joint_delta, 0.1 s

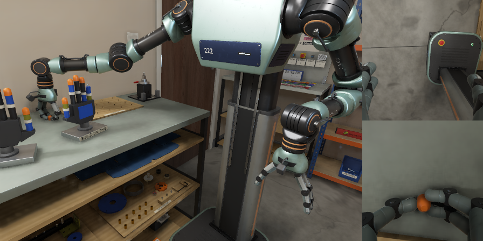R joints 39 43 38 30 -84 35, 504 -648 853, 2 -5 -100, 38 -92 5, 9, tips 0 -15 131, 12 11 132, -12 13 132. L joints -53 14 141 9 -88 101, 150 261 806, 0 0 -100, 0 -100 0, 126, tips 0 75 145, 12 -74 147, -12 -74 147. Torso joints 746. Base. Camera 744 417 1226, -66 -66 -36, -71 70 4

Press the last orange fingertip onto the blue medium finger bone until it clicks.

R500500499500500500491t500504496i500497496m500497497 B500500500
